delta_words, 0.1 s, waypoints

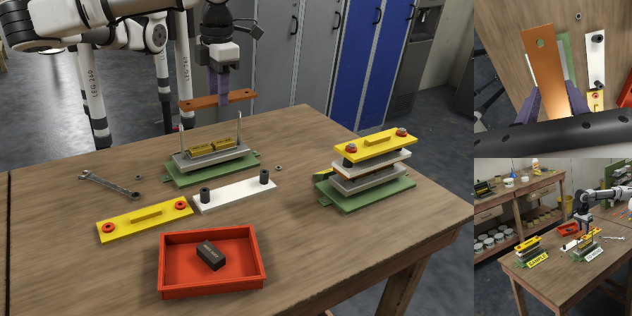R -38 310 726, 1 100 -1, 47 -1 -88, 41. Base. Camera 1343, 1 55 84, 100 -1 0

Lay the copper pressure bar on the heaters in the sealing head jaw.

R left 16 down 20 near 22 cw 1 close 9 B501500500
